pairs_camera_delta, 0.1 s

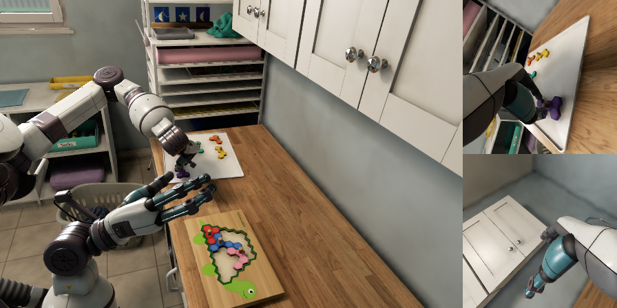R -96 54 640, 67 -52 53, 63 3 -77, 119, tips 21 -14 152, 30 130 154, 6 130 155. L -204 44 1324, -38 60 70, -51 50 -70, 10, tips 21 -37 153, 23 -80 155, 8 -54 93. Camera 803, 5 -84 -53

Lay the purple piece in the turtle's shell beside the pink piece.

R: position x=+0 y=+0 z=+0 thumb thumb_x=+0 thumb_y=+0 thumb_z=+0 index index_x=+0 index_y=+0 index_z=+0 | L: position x=-1 y=+7 z=+6 grip=-2 thumb thumb_x=+0 thumb_y=+0 thumb_z=+0 index index_x=+0 index_y=+3 index_z=+0 middle middle_x=+0 middle_y=+0 middle_z=-1
